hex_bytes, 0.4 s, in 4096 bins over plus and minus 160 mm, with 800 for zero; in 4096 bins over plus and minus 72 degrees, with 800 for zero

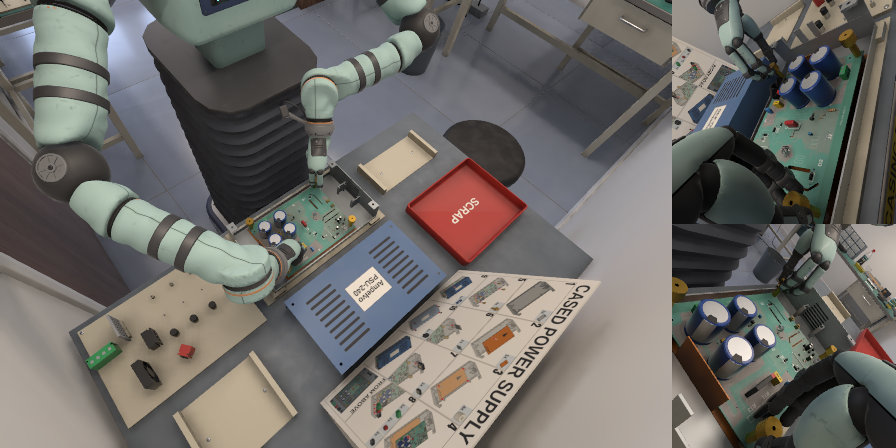R -46 680 267, 0 100 0, 60 0 80, 18, tips 11 24 105, 18 55 105, 3 55 105. L 4 683 490, 0 100 0, -10 0 100, 8, tips 13 -27 105, 18 -49 106, 3 -48 105. Base. Camera 731, 7 88 48, 100 -8 0

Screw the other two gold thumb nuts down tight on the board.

7F57F68017FB7F935CC3E80080080080080080080280C80080B816808809806CAFFFF8027F37F97FE80E7FA7FE80F7FC800800800
